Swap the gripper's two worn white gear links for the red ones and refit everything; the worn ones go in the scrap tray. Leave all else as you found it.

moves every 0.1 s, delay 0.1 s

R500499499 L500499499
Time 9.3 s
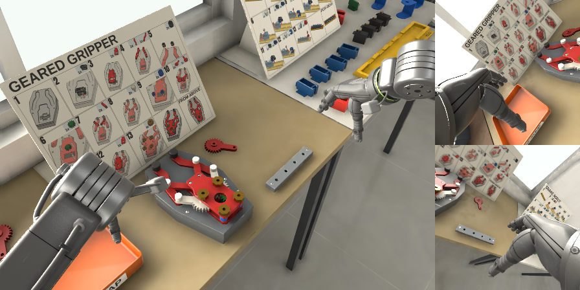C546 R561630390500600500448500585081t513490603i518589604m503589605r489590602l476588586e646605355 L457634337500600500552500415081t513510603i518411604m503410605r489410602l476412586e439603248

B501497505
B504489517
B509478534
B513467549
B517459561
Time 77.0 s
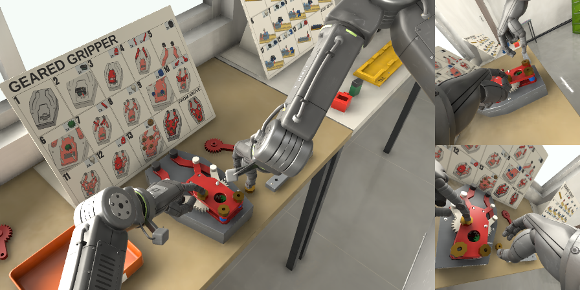C546 R514651369500600501476499597027t512520604i519559605m505559605r492533554l482533549e561564389 L486661355533594509460522411000t527435579i526405601m504467553r492468549l481468546e469624258

R495504488e482496481 L502501500
R498503495500504500500 Li497504502
hold
R501500500 Li497504502
Li497504502
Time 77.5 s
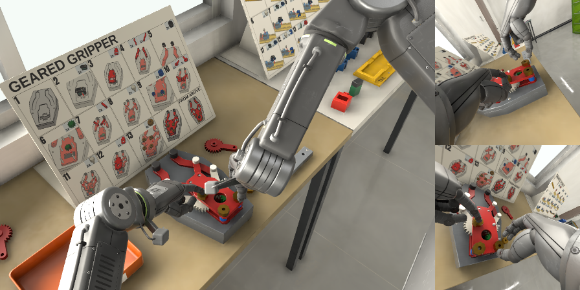C546 R512652365500600501486499599027t512520604i519559605m505559605r492533556l482533550e557562384 L486660355533594509460522411000t527435579i525406602m504467553r492468549l481468546e469624258

hold
Li497505502
R501500500
R501506500e497501498
R501511500e494502496
R501515500499500500500e492502494 Li497505501
R501514501e492501493
R501510501
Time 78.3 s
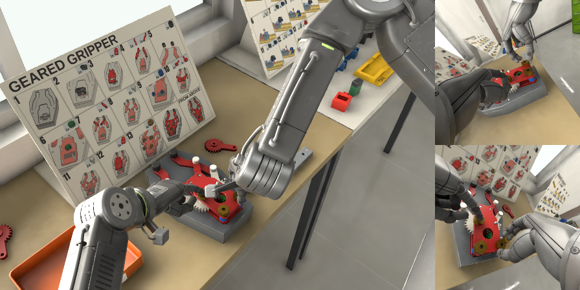C546 R512656365500600500486500599027t512520604i519559605m505559605r492533556l482533550e555563382 L487660355533594509460522411000t527435579i524406601m504467553r492468549l481468546e469624258

Li497506502
hold
hold
hold
R501500500500498501500t500504500i500495500m500495500 Li497507502
R501500500500496501500
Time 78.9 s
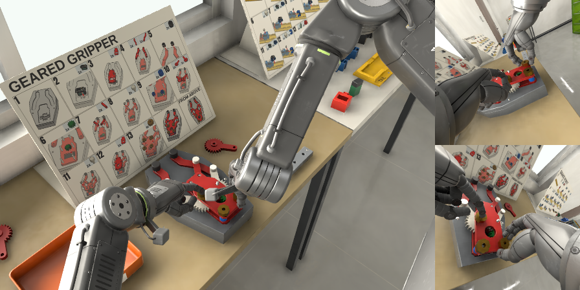C546 R512657365500600500486500599025t512521604i520558606m505558605r492533556l482533550e554563381 L487660355533594509460522411000t527435579i524407601m504467553r492468549l481468546e469624258

R501500500500493500500t500504500i500495500m500495500 Li497507503
R501500500500487500500t500501500i500498500m500499500
R501500500500469500500t501506499i500497499m500498499r500501499l500500499 Li497507503
R501500500500450500500t501510497i500495498m500496498r500500497l501500498 Li497508503
R501500500500435500500e547515547
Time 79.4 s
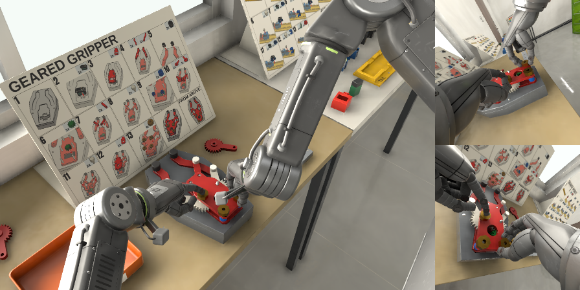C546 R512658365500600500458500591017t514524604i520553605m505554605r492534554l482533549e558562385 L487660355533594509460522411000t527435579i524406602m504467553r492468549l481468546e469624258

R502500499500428500500t499511497r500500498l501500498e564535564
R502500500500426501500t498511497i499495499m500495499r500500498l500500498e575551567 Li497507502
R502499501500425501500m500495498r500500498l500500498e576553556
R502500502500426501500m500494498r500500498l500500498e565543538 Li497507502
R502500501499428501500r500500498l500500498 Li497508502
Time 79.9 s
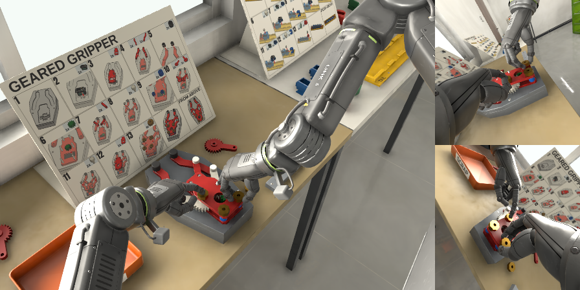C546 R513658364503600501401503513015t514526604i520553605m505554605r492533551l482533546e583577407 L487660355533594509460522411000t527435579i524407602m504467553r492468549l481468546e469624258

R501500501499436502500e518490501
R499499502498447503500t499509498r500500498l500501498e505491498
R497499502499456503500e505516506
R497499502499457502500e506544513
R498500502499447501500r500501499l500501499 Li497509503
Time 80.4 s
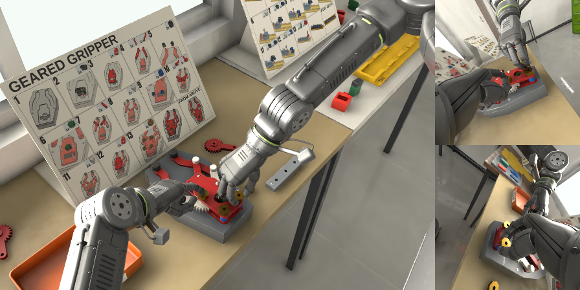C546 R513658365501600502419502441016t515524604i520552605m505553605r492533549l482534544e589580409 L487660355532594509460522411000t527435579i524407601m504467553r492468549l481468546e469624258

R499500501498436500500
R500500501497429500500t496511497m500496499
R500500499497426500500e455525490
R500500499497425500500t496510497r499501499e446512483 Le499497501
R499499498498431500500e444497478
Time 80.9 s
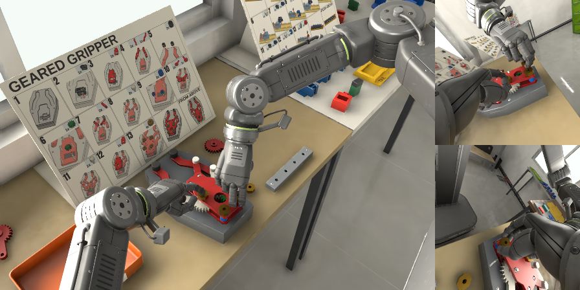C546 R513658365500600501500501400016t513525604i520554605m505554605r492535548l482535543e578595409 L487660355532594509460522411000t527435579i524408602m504467553r492468549l481468546e469624258

R499499498498452500500
R499499498499474500500 Li497508503
hold
R500500499
hold
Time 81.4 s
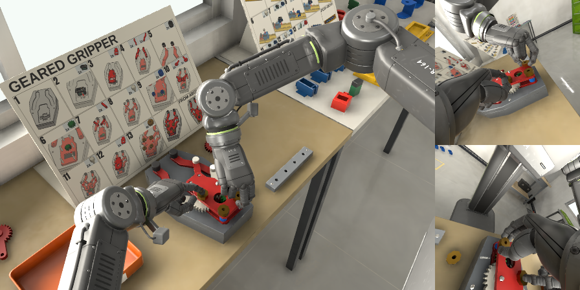C546 R513658365500600500541500409016t513525604i520553605m505554605r491535547l482535543e568594405 L487660355533594509460522411000t527435579i524408602m504467553r492468549l481468546e469623258

Rt498509497r500501500
R500500499500501500500t499504499i499498499m500498499e497495498
R500500499500503500500t500499500i500501500m500501500r500499500
R500499499500506500500r500499500
R500498499500510500500t500499500i500502500m500502500
R500498500500526500500t500498500i500502500m500503500e516494507
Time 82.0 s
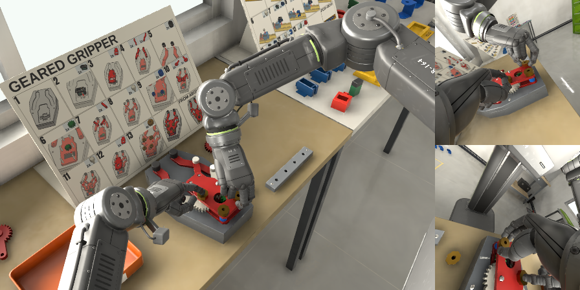C546 R512658365500600500537500407019t514523605i520555605m505555605r491535547l482535543e569592405 L487660355533594509461522411000t527435579i524408602m504467553r492468549l481468546e469623258

R500498499500547500500t500497500i500503500m500504500
R500498500500564500500e545485515
R501498500500573500500i500502500m500501500r500500502l500500501
R501497500499571500500t499499500r500499505l500500503
R501497499499565501500r500499504l500499503e532471502
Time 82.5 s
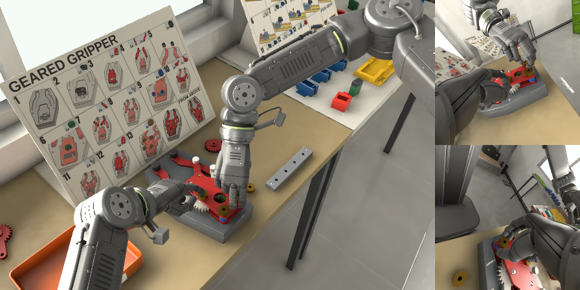C546 R512657365501600502468502405026t513520605i520558605m506559605r492535548l482535544e584586409 L487660355533594509460522411000t527435579i524408602m504467553r492468549l481468546e469623258

R499498498499559502500 Li497507502
R499498498499549502500r500500502l501498503
R501498497498540501500e487446476 Li497507502
R503498496498532500500r500500502l501499502e496479491
R503499497498530500500r500500502l500500502e509515508
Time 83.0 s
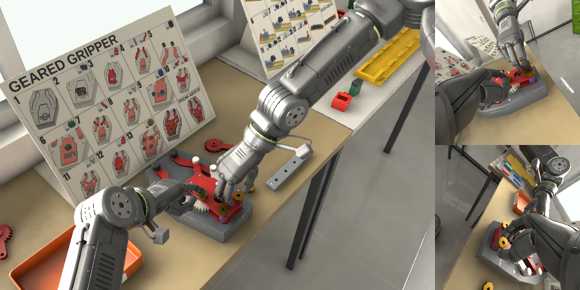C546 R512657365500600501412501452026t513520605i520559605m505559605r492534553l482533548e585568404 L487660355533594509460522411000t527435579i524408602m504467553r492468549l481468546e469623258

R501499499499530501500e515537518 Li497508502
R499499501500538501500r500500501e512546519
R499499501501552501500r500500501
R499499501501566501500e473528501
R499499500501575501500e450507488
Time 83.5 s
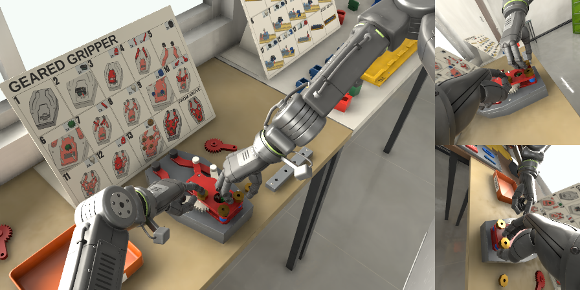C546 R513657364502600500400502502026t513520605i520559605m505559605r492534555l482533550e586583409 L487660355533594509460522411000t527435579i524408602m504467553r492468549l481468546e469623258

R499500499501577501500e431480469
R499501498501578501500e422457450
R500501499502578500500e422444431
R500500501503578499500e431444421 Li497508503
R501499501503566499500e450459432
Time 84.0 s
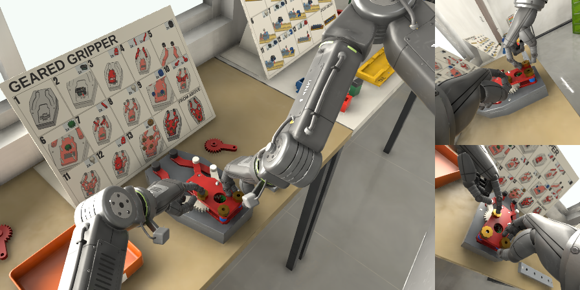C546 R512658364500600498453502588026t513520605i520558605m505559605r492534556l482533550e559569391 L487660355533594509460522411000t527435579i524408602m504467553r492468549l481468546e469623258

R501499501502543500500 Li497508503
hold
R501499501
Li497509503
hold
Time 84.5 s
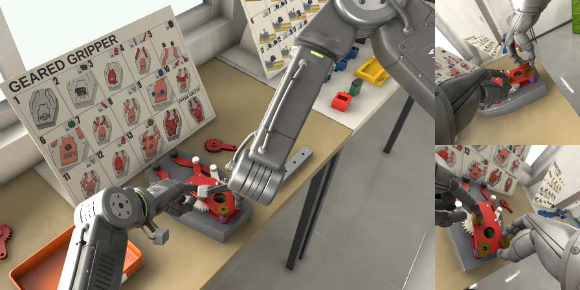C546 R512658364500600500499500600026t513520605i520558605m505559605r492534556l482533550e552564380 L487660355533594509460522411000t527435579i524408602m504467553r492468549l481468546e469623258

Rt500503500i500497500m500497500
R501500500500499500500t500505500i500495500m500495500
R501500500500497500500t500505500m500495500
R501500500500493500500t500505499i499498499m500498499
R501499500500487500500t501508498i499497499m500497499r500500498l500500498
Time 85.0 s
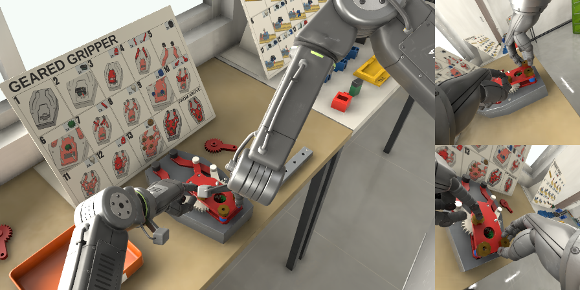C546 R512658365500600500497500600018t513524605i520555605m505555605r492534556l482533550e553563380 L487660355533594509460522411000t527435579i524408602m504467553r492468549l481468546e469623258

R500499500500468500500t501511497i499495499m500495498l501500498e513492508
R500499500500448500500t500508498m500496499r500500497 Li497509502
R501500500500432500500t499507498i500497499l501500498e541503539
R502500499500425500500t499509497m500496498r500500498e559528562
R502500499500423500500t499510497i500497499m500496498r500500498l500500498e574551574
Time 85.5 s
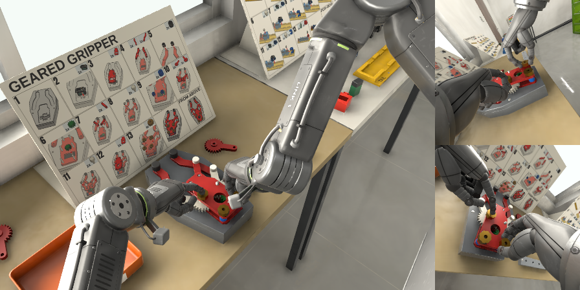C546 R512658364501600499427501568015t514526604i520553605m505554605r492533552l483533547e563563390 L487660355532594509460522411000t527435579i524408601m504467553r492468549l481468546e469623258

R502500500500422501500t499511497m500495498r500500498l500500498e581561568
R502499502500423501500t499509497i499496499r500500498e577559551 Li497510503
R502500502500425502500r500500498l500501498e559537530
R501499502499433502500m499494498r500501498 Li497508503
R499499502498443503500e514497502 Li497509503
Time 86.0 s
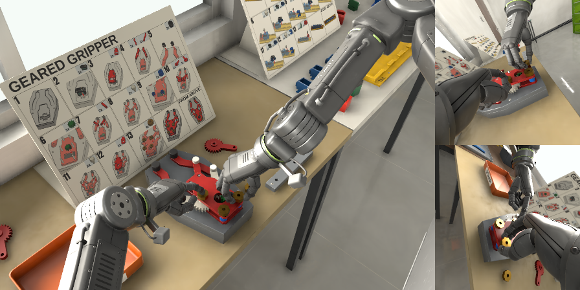C546 R513658364503600501402503481015t513527604i520553605m505555605r492534549l482534544e588580409 L487660355532594509460522411000t527435579i524408602m504467553r492468549l481468546e469623258

R498499502498451503500e507511504
R497499502499450502500e506539510
R498499501499443501500r500501499l500501499
R499499501498434500500 Li497509503
R499499500497428500500t496510497
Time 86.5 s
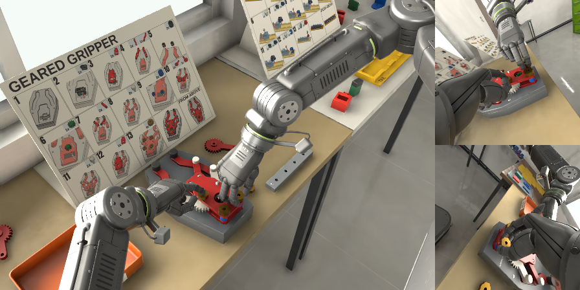C546 R513658365501600503441503419015t515526604i520553605m505554604r492535548l482535543e589591411 L487660355532594509461522411000t527435579i524408602m504467553r492468549l481468546e469623258

R499499499497424500500e452525489
R498499499497422500500t495509498r499501499e442504481
R498499498497431500500e443488477
R498499498498453499500 Li497508502
hold
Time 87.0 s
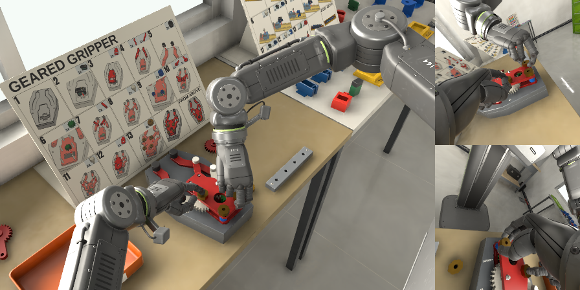C546 R513658365500600500533500406015t514525604i520553605m505554605r491536547l482535543e570594405 L487660355533594509460522411000t527435579i524408602m504467553r492468549l481468546e469623258

hold
R499499499500497500500t495510497i500496499
Li497507502
hold
Rt496508497i499497499m500496498
